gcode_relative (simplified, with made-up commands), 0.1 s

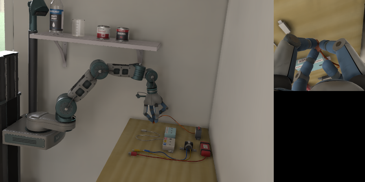R 699 148 64, 19 6 -98, 88 43 20, 22, tips 0 -20 157, 13 0 159, 0 21 124, -15 0 161. Base. Camera 801 -1598 678, -12 96 -25, 99 15 9

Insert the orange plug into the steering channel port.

G91 G1 X9.4 Y-8.8 Z6.7 A0.8 B-3.1 C-2.3 S21.8
